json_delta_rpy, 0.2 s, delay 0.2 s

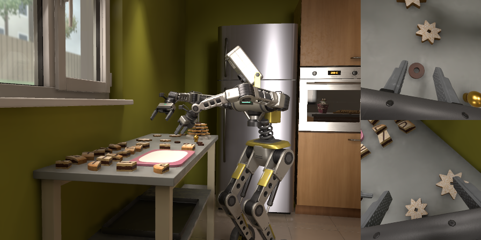R 561 -306 964, 68 27 -68, 37 -93 -1, 110. L 515 -147 886, 16 -65 -74, -97 -25 1, 47. Base. Camera 1686 1601 1072, -56 -83 -5, -83 56 1

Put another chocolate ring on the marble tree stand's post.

{"right": {"position": {"x": 21.5, "y": -23.4, "z": -28.6}, "rotation": {"roll": -0.9, "pitch": 1.8, "yaw": -3.3}}}
